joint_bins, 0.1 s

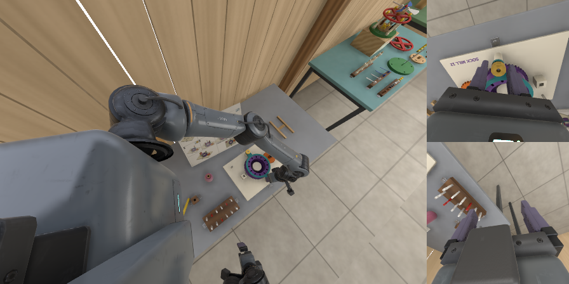R joints -29 7 -12 132 1 -103 13, 254 -197 220, 0 0 -100, 0 -100 0, 94. L joints 59 7 -94 42 -62 -15 -146, 528 106 89, 0 0 -100, -100 -3 0, 40. Torso joints 667. Base. Head 80 68. Camera 170 56 955, 6 37 -93, 98 -17 0

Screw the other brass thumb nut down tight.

128 128 128 128 128 128 128 255 123 128 142 126 126 118 166 109 128 128 128 128 128 128
